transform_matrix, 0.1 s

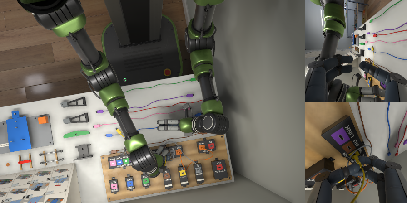R 599 22 51, -14 52 -84, -89 31 34, 0, tips 0 -1 126, 12 14 134, -12 -4 126. L 465 4 155, -16 -96 -25, 9 24 -97, 13, tips 0 16 130, 12 -15 131, -12 -14 130. Base. Camera 461 -22 1401, -7 2 -100, 18 98 0
right matrix: -0.437 -0.888 -0.143 0.599 -0.798 0.309 0.518 0.022 -0.416 0.340 -0.843 0.051; gripper: 0.000; thumb: 0.000 -0.001 0.126; index: 0.012 0.014 0.134; middle: -0.012 -0.004 0.126
left matrix: -0.984 0.086 -0.155 0.465 0.172 0.239 -0.956 0.004 -0.045 -0.967 -0.250 0.155; gripper: 0.013; thumb: 0.000 0.016 0.130; index: 0.012 -0.015 0.131; middle: -0.012 -0.014 0.130
base: 0.000 0.000 0.000

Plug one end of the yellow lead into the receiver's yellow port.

right matrix: -0.436 -0.888 -0.142 0.598 -0.798 0.309 0.518 0.021 -0.416 0.340 -0.843 0.047; thumb: 0.000 0.011 0.116; index: 0.012 -0.009 0.120; middle: -0.012 -0.008 0.123
left matrix: -0.984 0.086 -0.155 0.465 0.172 0.240 -0.956 0.004 -0.045 -0.967 -0.251 0.155; gripper: 0.014; index: 0.012 -0.015 0.130; middle: -0.012 -0.015 0.130
